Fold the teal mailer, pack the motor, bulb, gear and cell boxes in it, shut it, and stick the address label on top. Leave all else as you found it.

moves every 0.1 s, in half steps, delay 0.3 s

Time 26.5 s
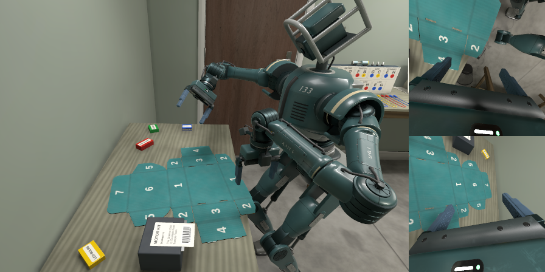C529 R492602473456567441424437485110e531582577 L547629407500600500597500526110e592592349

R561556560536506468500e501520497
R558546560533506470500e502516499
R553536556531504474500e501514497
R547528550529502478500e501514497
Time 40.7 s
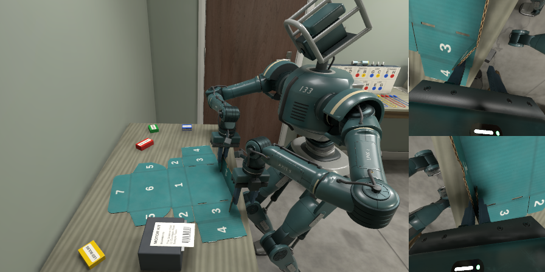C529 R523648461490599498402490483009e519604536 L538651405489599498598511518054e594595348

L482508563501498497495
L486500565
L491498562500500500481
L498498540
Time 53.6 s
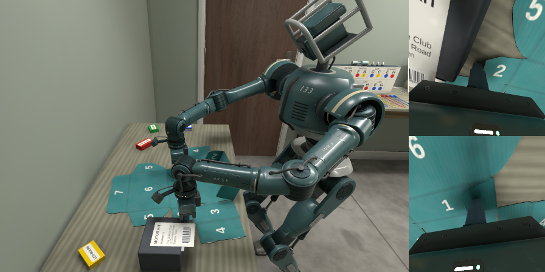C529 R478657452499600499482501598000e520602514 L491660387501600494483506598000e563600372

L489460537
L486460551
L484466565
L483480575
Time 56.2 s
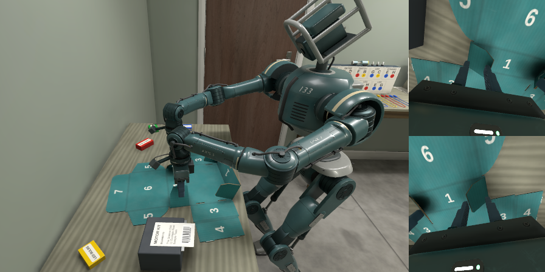C529 R476643457500600499482501598042e517596520 L485647413500600500483500598038e554596383

L499502498
hold
hold
hold
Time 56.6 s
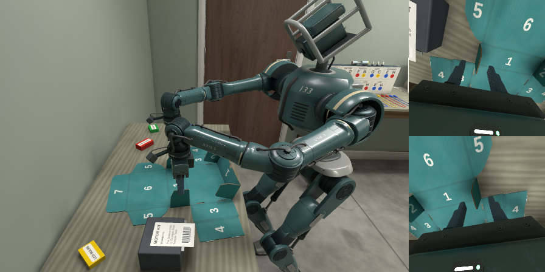C529 R474637462500600499482501598051e516593523 L485638407500600499483501598050e555591380

hold
hold
R502502499
L500500500
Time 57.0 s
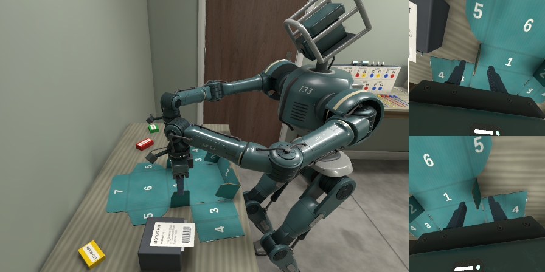C529 R474637462500600499482501598051e516593523 L485638407500600499483501598050e555591381

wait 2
R498534504501500497492 L498532501500500500497
R496566508503500493485 L496566501500500500495e502524506
R494584509503500491500 L494584499e500528510
R496574508502498492500 L494574499
R499546506 L498546501
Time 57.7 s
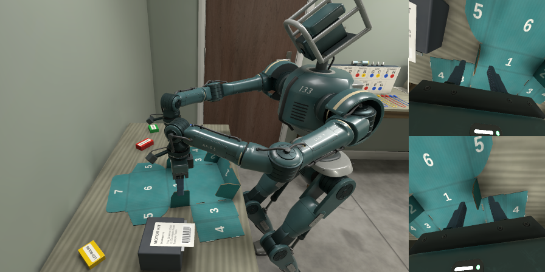C529 R474639462501600499482501598047e517594523 L485640407500600499483501598048e555592381

L500520500
R500500500
R500500500500500500465
hold
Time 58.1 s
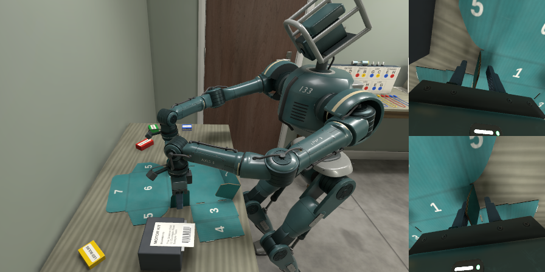C529 R473654464507600501482500598036e518600520 L484655407500600499483501598045e555598383

R500500500
hold
hold
hold
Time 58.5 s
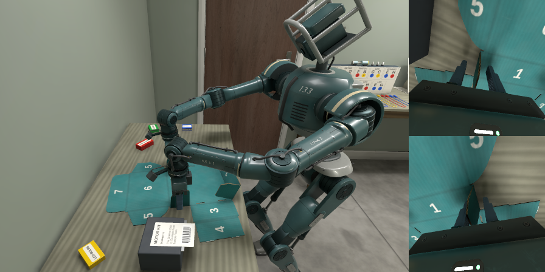C529 R473654463507600501481500598024e518600520 L484655407500600499483501598045e555598383

hold
hold
hold
hold
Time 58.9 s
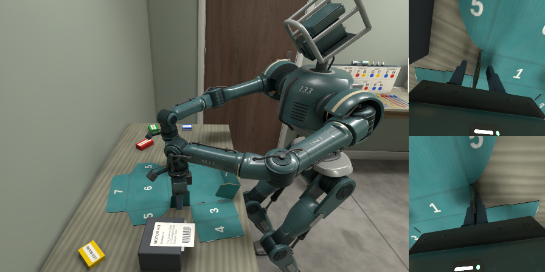C529 R473654464507600501481500598002e518600520 L484655407500600499483501598045e555598383

R500498500
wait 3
R501496502497502514500 L508494502503498493495
R504490502495502528500 L518490505504498485500
R509488503493500536500 L523488506505500482500
R511490502493500536500e502506559 L523490506502500482500
R510492500493500536500e503504554 L522490504502500482500
R510492500493500536500 L523490506505500482491
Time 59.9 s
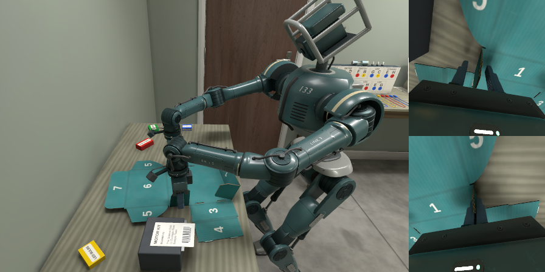C529 R473652464497600499482500598002e518601526 L486654407505600501482500598040e555597384

R511494502493500536500 L525494505505500482500
R511494502493498536500 L525494505502500482484
R512496504494500538500 L525496505502500482500
R509494503493500536500 L524498503503500483500
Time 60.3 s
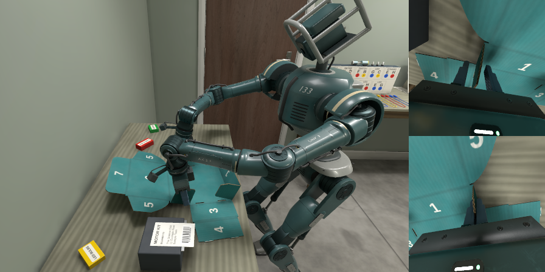C529 R476650464472596495482500598002e519603537 L491652409518598503482500598031e553596386

R507498500496500522500 L517500503502500489500
R502498499
R500500500499500503500
L499500498500500500485
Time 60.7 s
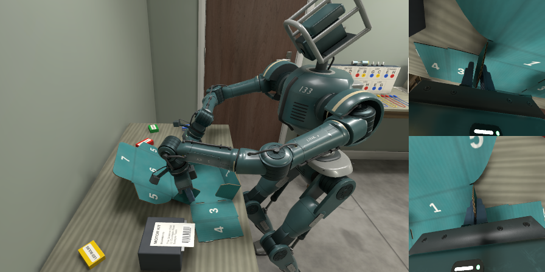C529 R478649465448585490482500598002e521605544 L496651409530595505482500598015e552596388

hold
hold
R498502501
hold
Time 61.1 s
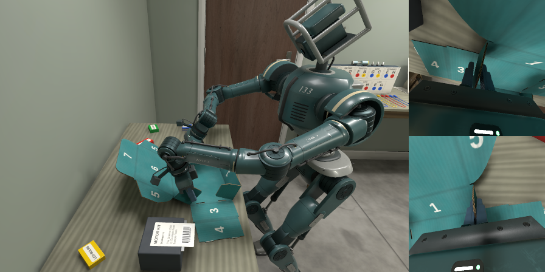C529 R479648465445583490482501598002e521606544 L497651410532594506482500598011e552597388

hold
R498502501501500502520
hold
hold
hold
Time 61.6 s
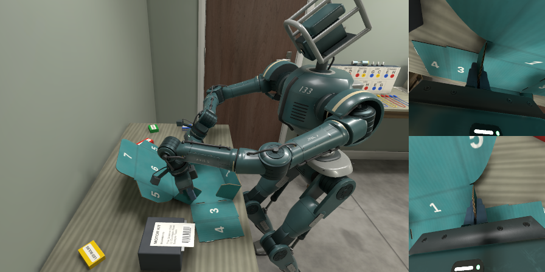C529 R479649464446583489482501598002e521606544 L497651410533594505483500598002e552596389

hold
hold
R508484502501500497504
R522458504502500492500
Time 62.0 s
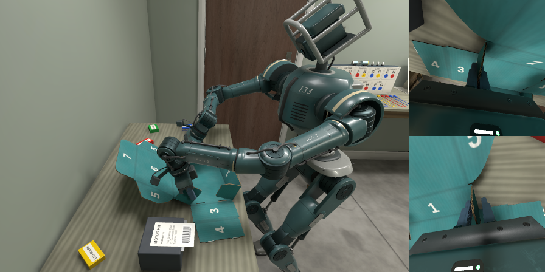C529 R478649465445583490482500598022e521606544 L497651409533594505482501598002e552596389

R534438508501500487504e491468504 L501504504500500510500
R539432507503500486500 L502506513495500525500
R540444516508488483510 L505506521493500536500
R542464529513466477500 L505506525494500541500
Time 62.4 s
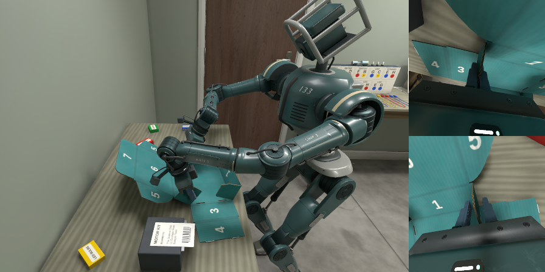C529 R481643465448585490482500598030e520604545 L497651410533594505482501598002e552596389

R542480544519450470512 L505506525495500539500
R543484548520444469500 L505506525495500539500
R543482548520444469512 L505508525495500539500e531510464
R543482548519444470500 L505510525493500539500
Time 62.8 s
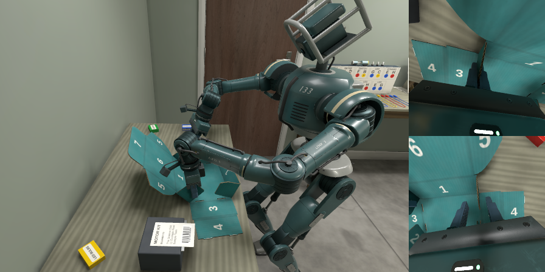C529 R490633470462592489467497594045e519598548 L498652414509600501482501598002e558600379

R538484544518444473510 L504510524493500539500
R531490535516440477500 L503512522494500538500
R520496523513438484508 L501512523494500538500
R511500512509436489500 L501512523493500539500
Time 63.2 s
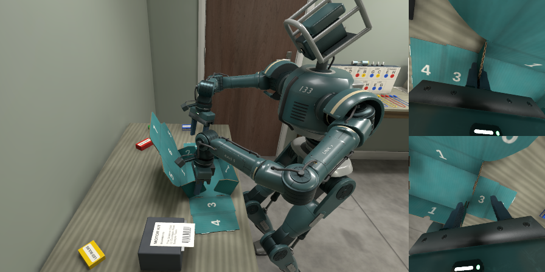C529 R499630480487599493431496573066e520593555 L499654419481598496482501598002e565602371

R504506502505434494507 L501508519494500531500
R499508496502434499500 L501504509499500516500
R496510491500434500506
R493512490500434500500e496496491
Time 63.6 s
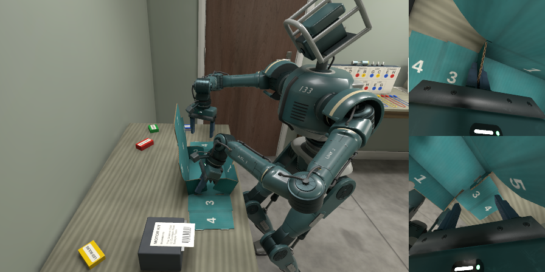C529 R503629484500600499406500535082e520591556 L500656424456589491482501598002e569606369

R494510492500448500500e497492495
R497504495500474500500e498496497
hold
hold
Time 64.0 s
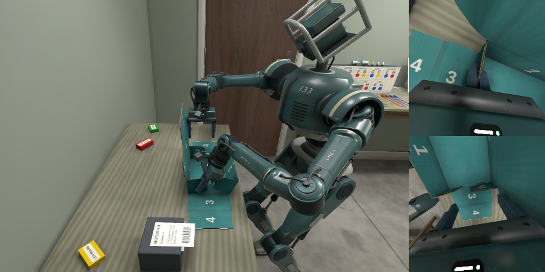C529 R502631483500600500401500488091e520591554 L500656424453588490482501598002e570608368

hold
R518514495500508500505
R535530491500516500510
R545538488500522500500
R541534489500522500476
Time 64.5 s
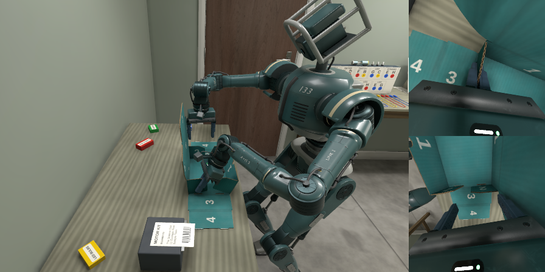C529 R502631482500600500402500482091e519591554 L500656424453588490482501598002e570608368

R517526493
R493518497500504500460
R483518500
R486522500500500500472 L498502501501500502520
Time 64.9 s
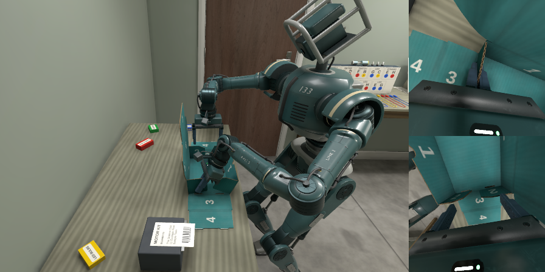C529 R510638480500600500400500496101e520595554 L500656424453588490482501598002e570608368

R490524500
R496526501
R496524501
L502496499501502497500
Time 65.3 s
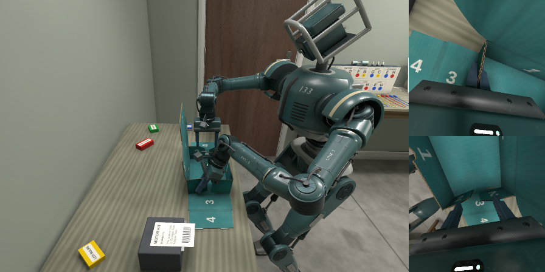C529 R508641479500600499400500498065e520596553 L500656424453588490482501598006e570608368

L513464498502510489500
L525432495504518481500
L533420485503520476500e504446473
L533430470502518472496
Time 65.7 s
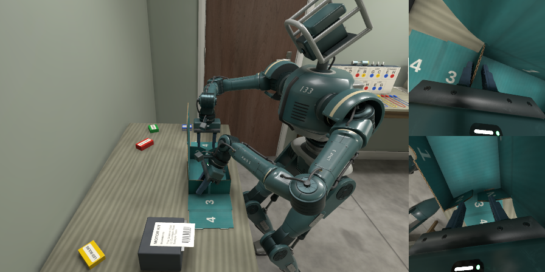C529 R508642479499600499400499498053e521597553 L500656424453588491482501598022e570608368

L527448450502512467500
L520468430502504464493
L517480418502500464500
L516486414501500466496
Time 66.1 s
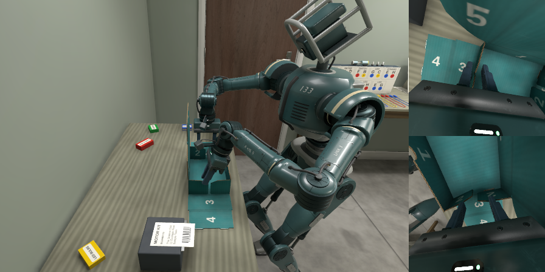C529 R508642479499600499400499498053e521597553 L507641421466594498495500600020e571598363

L516500409500500471500
L511512406500500478493
L506528406
L501542412499500496500
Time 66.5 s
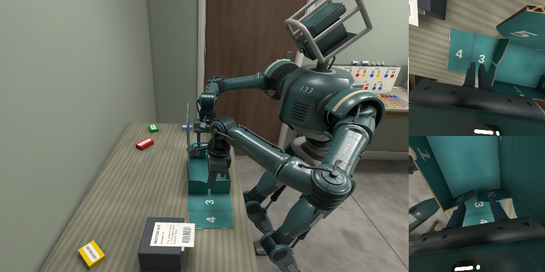C529 R508642479499600499400499498053e521597553 L511636408487599500497500600008e575593359

L500562432e530512484
L498572455e519516492
L497552478
L497522492
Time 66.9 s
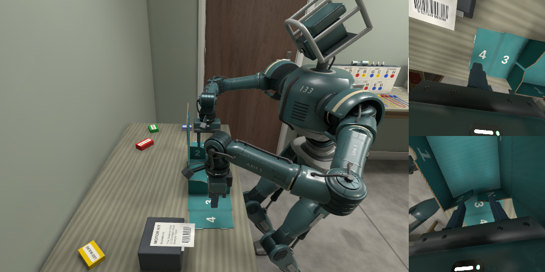C529 R508642479499600499400499498054e521597553 L513640386500600500498500600000e581593354

hold
hold
hold
hold
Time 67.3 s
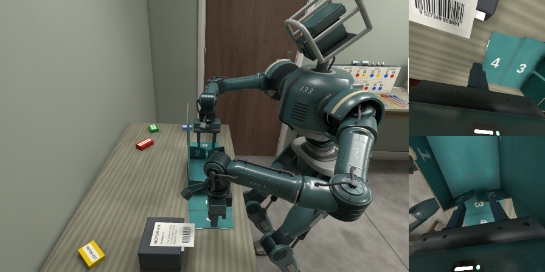C529 R508642479499600499400499498053e520597553 L513650380500600500498500600000e583596353

L496502501
hold
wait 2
L501524497490500500500
L502546496483500500500
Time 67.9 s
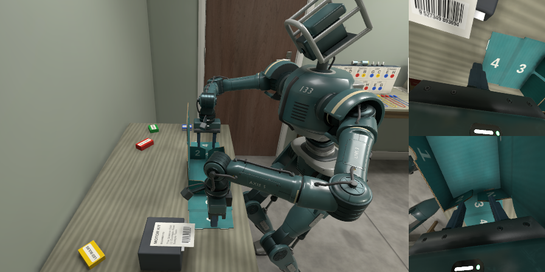C529 R508642479499600499400499498053e520597553 L513650380500600500498500600000e583596353

L502546496487500499500
L499532498494500499500
L497524499
L497522499
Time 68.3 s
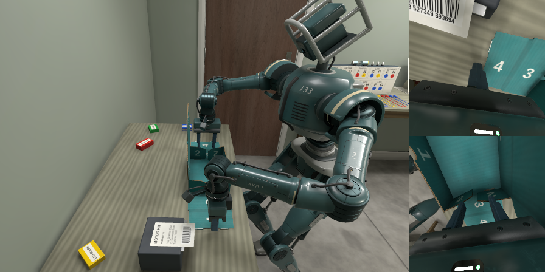C529 R508642479499600499400499498053e520597553 L514656380500600492498508600000e583597354

L497514499
hold
hold
L498508508
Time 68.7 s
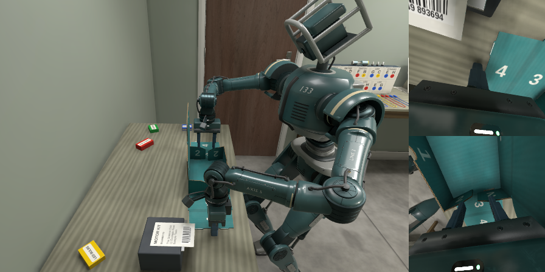C529 R508642479499600499400499498054e520597553 L514660379500600491498509600000e583599355

L497508517
L498508526
L498508528
L499500523
L499492516
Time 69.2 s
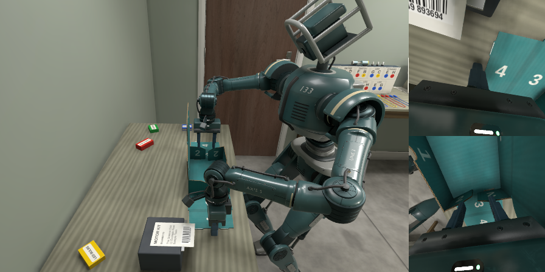C529 R508642479499600499400499498054e520597553 L514660380500600490497510599000e582600355

L496480512
R501522504 L494468509
L496460512
L496454515
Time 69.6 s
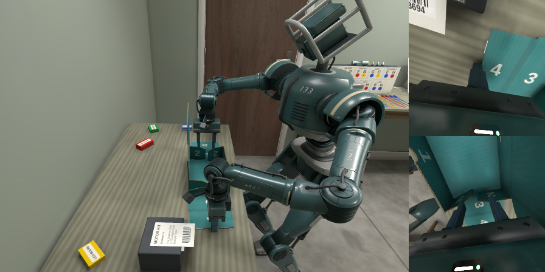C529 R507642479499600499400499498054e520597553 L514660383501600490497510599000e581600356

L496446522507502500500e493476497
L495440532513502501500
L495436542514500500500
L496436551513500501500
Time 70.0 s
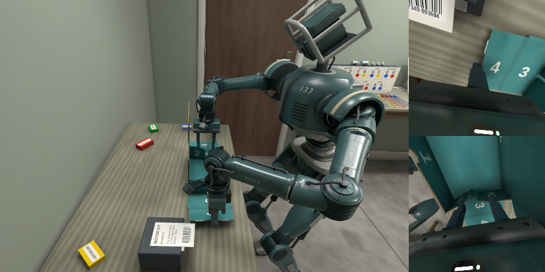C529 R507642479499600499400499498054e520597553 L514652384500600490497510600000e580597356

L496440561
L496448566504500499513
L496458568507500500500
L497466563513500501524
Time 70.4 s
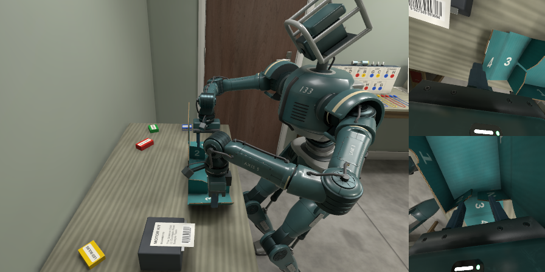C529 R507642479499600499400499498054e521597553 L513641390501600497498503600000e578593356

L496476558520500501500
L497488556523502501520
L497504548524500500500
L498516543524500500519
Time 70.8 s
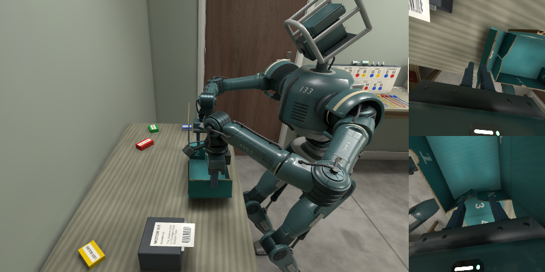C529 R507642479499600498400499498054e521597553 L513629405500600503497497600020e573591360

L497528538522500500500e507520500
L498534536519502499519
L498538528514500500500
L497536521507500500525
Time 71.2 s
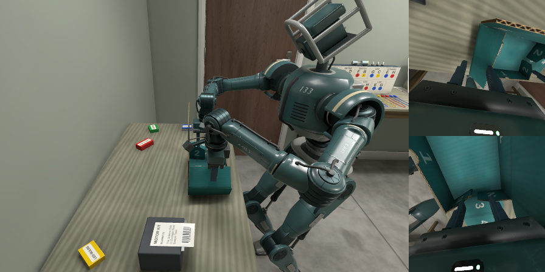C529 R507642479499600498400499498054e521597553 L513629415499598520498480598049e572594361

L498524511
hold
hold
L500506500
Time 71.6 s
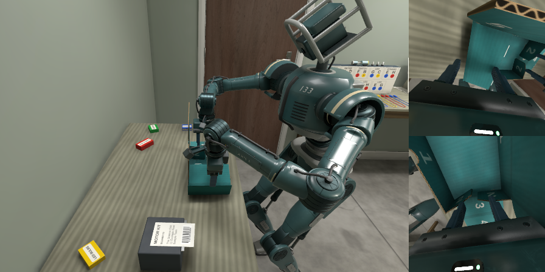C529 R507642479499600498400499498054e521597553 L513636421499595530498470595077e573598361

L499524503
L499542506
L498534504
L498516501
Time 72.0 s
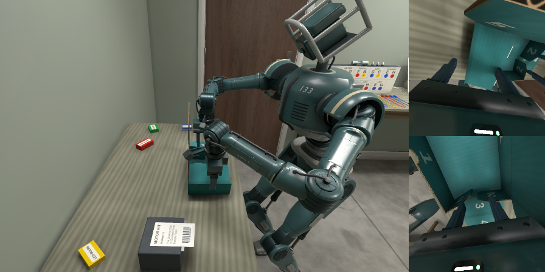C529 R507642479499600498400499498054e521597553 L513637422499595530498470595088e573599362

hold
L497502499500500500465
hold
hold
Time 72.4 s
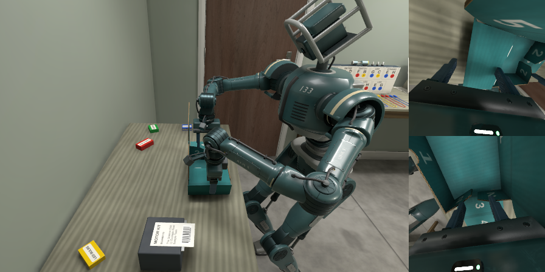C529 R507642479499600498400499498054e521597553 L513642423499595530498470595088e574602362

hold
hold
hold
L499504506
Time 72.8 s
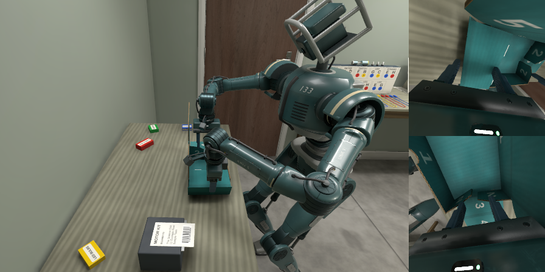C529 R507642479499600498400499498054e521597553 L513642423499595531498469595069e574602362

L499506523
L497510538494500499497
L498524533482500498500
L499536516468500500495
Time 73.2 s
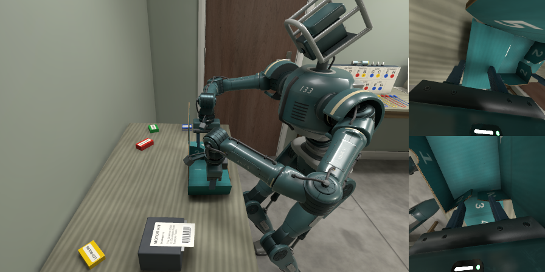C529 R507642479499600498400499498054e521597553 L513642423499595530498470595053e574602362

L498546501463500499500
L497552499464500498497
L498554497474500498500
L498550494486500500485
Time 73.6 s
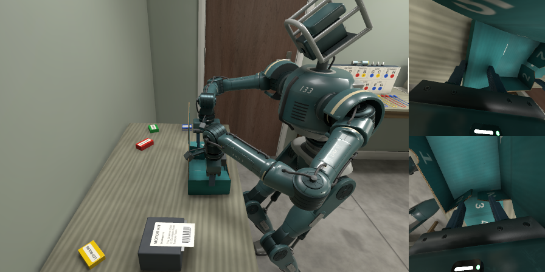C529 R507642479499600498400499498054e521597553 L513646428499598519498481598048e568602367

L499532488494500499500
L499514488499500498490
L499504488500500500490
L501502484499500498490
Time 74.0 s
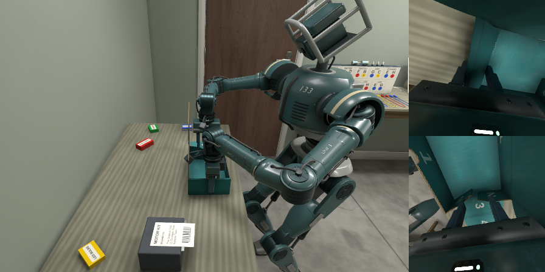C529 R507642479499600498400499498054e521597553 L512656427500600500497500600036e564603372

L499500481497500499490
L499500481496500498490
L499500484496500498491e502488492
L499500488496500501493
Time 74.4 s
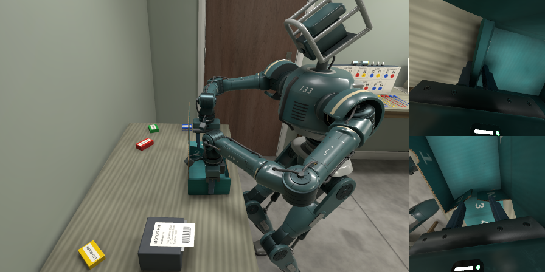C529 R507642479499600498400499498054e521597553 L512656426500600501498499600022e565604371

L499500491497500499495
L499500491497500499495
hold
hold
